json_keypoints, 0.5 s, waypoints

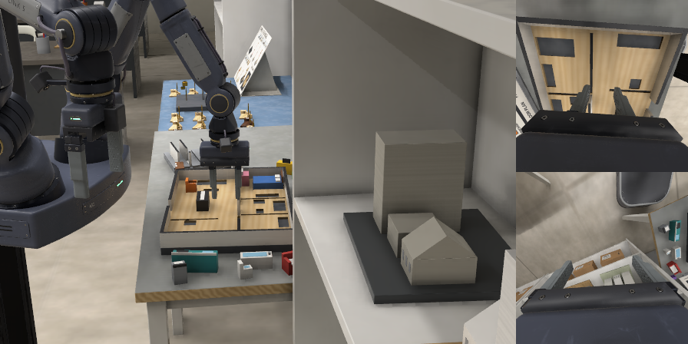R 386 -431 338, 0 0 -100, 0 100 0, 110. L 416 123 105, 0 0 -100, -97 -24 0, 43. Base. Camera 888 -1392 709, -24 91 -33, 97 25 -2
{"right": {"points": [386.2, -431.1, 457.8, 385.9, -496.1, 337.8, 385.9, -366.1, 337.8]}, "left": {"points": [416.3, 122.6, 224.8, 385.1, 115.5, 105.0, 446.4, 130.5, 104.7]}, "base": [0.0, 0.0, 0.000]}

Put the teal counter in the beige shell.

{"right": {"points": [385.9, -431.5, 457.5, 385.8, -496.6, 337.6, 385.7, -366.6, 337.5]}, "left": {"points": [403.0, -72.5, 192.3, 338.2, -83.7, 72.7, 466.3, -61.5, 71.9]}, "base": [-0.2, -0.1, 0.000]}
